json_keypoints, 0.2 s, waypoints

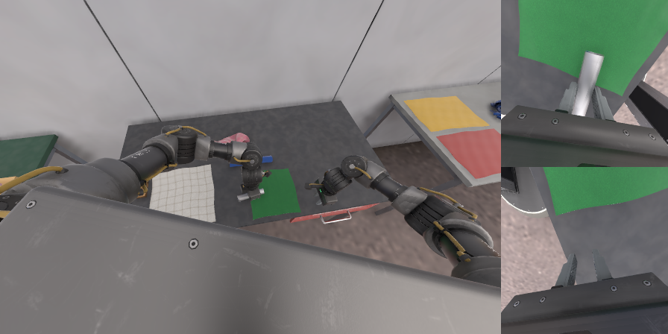R 442 -243 857, 0 0 -100, 94 35 0, 30. L 397 71 859, -1 1 -100, -86 -51 0, 29. Base. Head 12 60. Camera 116 14 1622, 49 10 -87, 21 -98 0
{"right": {"points": [442.4, -243.3, 977.3, 418.8, -251.7, 857.3, 465.7, -234.4, 857.3]}, "left": {"points": [398.5, 70.3, 978.7, 376.1, 58.7, 858.9, 418.6, 83.7, 858.6]}, "base": [0.0, 0.0, 0.000], "head": [0.210, 1.048]}

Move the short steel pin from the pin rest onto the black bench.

{"right": {"points": [442.1, -243.3, 977.5, 418.6, -251.5, 857.5, 465.5, -234.3, 857.5]}, "left": {"points": [409.1, 20.4, 977.1, 399.9, 15.8, 857.0, 418.5, 25.3, 857.1]}}
